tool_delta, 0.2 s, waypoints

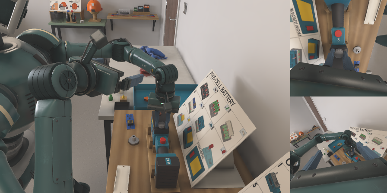R -58 234 518, 43 26 86, 87 12 -47, 110. L 83 525 681, 0 100 0, -98 0 20, 26. Base. Camera 1511, 2 51 86, 100 -4 0

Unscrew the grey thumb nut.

R500501500 L501499500500500440474 B500500500
